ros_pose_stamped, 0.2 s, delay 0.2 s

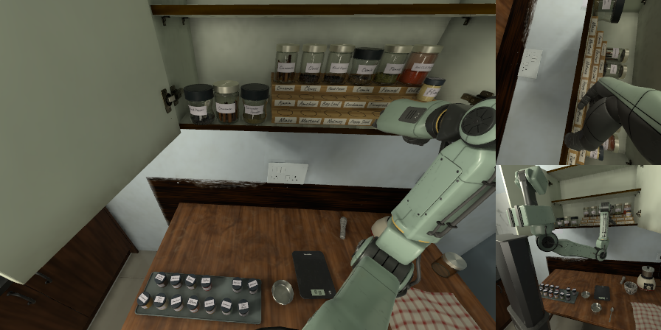R 687 -163 763, 77 -35 -54, 46 89 8, 40, tips 20 15 149, 19 96 150, 8 53 89, -14 49 80. Base. Head 24 38. Camera 109 34 1004, 72 32 -62, 40 -92 0
pose: {position: {x: 0.6869, y: -0.1634, z: 0.7631}, orientation: {x: 0.224, y: 0.848, z: -0.081, w: 0.473}}
gripper: {position: 0.0404}
thumb: {thumb_x: 0.0195, thumb_y: 0.0151, thumb_z: 0.1486}
index: {index_x: 0.0194, index_y: 0.0962, index_z: 0.1501}
middle: {middle_x: 0.0083, middle_y: 0.0529, middle_z: 0.0895}
ring: {ring_x: -0.0135, ring_y: 0.0487, ring_z: 0.0796}
base: {forward: 0.0000, left: 0.0000, turn_left: 0.000}
head: {pan: 0.415, tilt: 0.664}

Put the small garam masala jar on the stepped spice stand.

pose: {position: {x: 0.6522, y: -0.1085, z: 0.6855}, orientation: {x: 0.225, y: 0.852, z: -0.074, w: 0.468}}
thumb: {thumb_x: 0.0196, thumb_y: 0.0148, thumb_z: 0.1484}
index: {index_x: 0.0194, index_y: 0.0964, index_z: 0.1502}
middle: {middle_x: 0.0083, middle_y: 0.0529, middle_z: 0.0896}
ring: {ring_x: -0.0135, ring_y: 0.0487, ring_z: 0.0797}
base: {forward: 0.0001, left: 0.0000, turn_left: 0.000}
